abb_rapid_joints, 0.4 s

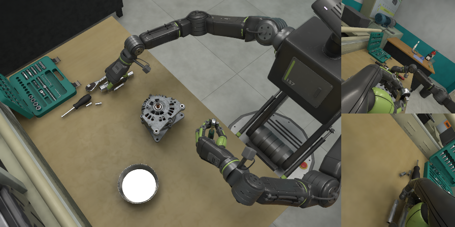R joints 32 63 -20 71 63 -58 -12, 529 -575 768, 1 -14 -99, 100 1 1, 32, tips 15 14 113, 16 80 114, 6 43 73, -10 40 65, -21 39 59. L joints 78 10 -39 62 115 -81 26, 492 -68 1102, -72 -60 -35, -64 77 -1, 7, tips 14 -35 124, 24 -58 125, 5 -57 125, -10 -43 56, -22 -42 51. Torso joints 297. Camera 855 181 1968, -30 -37 -88, -76 65 -1
T_ROB_R: MoveAbsJ [32.1,63.4,-19.5,71.0,62.8,-57.9,-11.8], vmax, fine, tool0;
T_ROB_R: g_MoveTo 32.2;
T_ROB_R: Set_thumb [15.2,14.4,113.1];
T_ROB_R: Set_index [15.6,79.7,114.3];
T_ROB_R: Set_middle [6.2,43.5,73.3];
T_ROB_R: Set_ring [-9.8,40.0,65.3];
T_ROB_R: Set_little [-21.4,39.1,58.9];
T_ROB_L: MoveAbsJ [77.9,10.1,-39.0,62.2,114.8,-80.9,25.8], vmax, fine, tool0;
T_ROB_L: g_MoveTo 7.3;
T_ROB_L: Set_thumb [13.8,-35.2,123.9];
T_ROB_L: Set_index [23.7,-58.0,125.3];
T_ROB_L: Set_middle [5.3,-57.1,125.3];
T_ROB_L: Set_ring [-10.0,-43.0,56.2];
T_ROB_L: Set_little [-21.8,-41.7,50.9];
Set_torso [297.5];

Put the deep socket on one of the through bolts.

T_ROB_R: MoveAbsJ [31.4,62.8,-19.6,70.3,62.6,-56.7,-12.2], vmax, fine, tool0;
T_ROB_R: g_MoveTo 36.4;
T_ROB_R: Set_thumb [14.7,11.3,112.6];
T_ROB_R: Set_index [14.7,82.1,113.0];
T_ROB_R: Set_middle [6.2,43.5,74.4];
T_ROB_R: Set_ring [-9.8,39.9,66.2];
T_ROB_R: Set_little [-21.1,39.1,59.7];
T_ROB_L: g_MoveTo 0.0;
T_ROB_L: Set_thumb [15.5,-54.5,116.8];
T_ROB_L: Set_index [21.7,-47.8,121.5];
T_ROB_L: Set_middle [5.1,-45.3,119.5];
T_ROB_L: Set_ring [-10.2,-42.9,56.0];
T_ROB_L: Set_little [-21.5,-41.7,50.8];
